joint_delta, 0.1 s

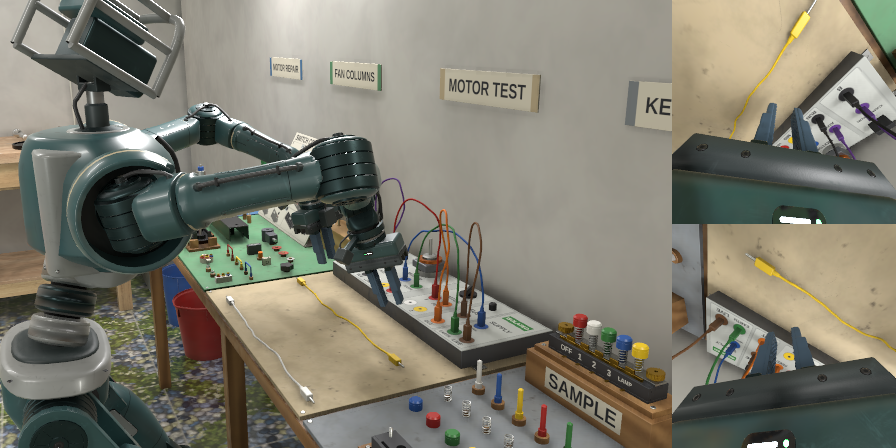R joints 106 32 -117 103 79 -68 30, 511 -146 94, 31 -10 -95, -65 71 -29, 22. L joints 102 38 -111 101 88 -66 -3, 502 146 93, 19 -7 -98, 90 41 15, 22. Torso joints 361. Base. Camera -63 -1224 572, 38 89 -26, 92 -40 -1

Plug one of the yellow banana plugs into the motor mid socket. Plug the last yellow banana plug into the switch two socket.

R518490474478562433354500 L532482459491521418447500 B500500500
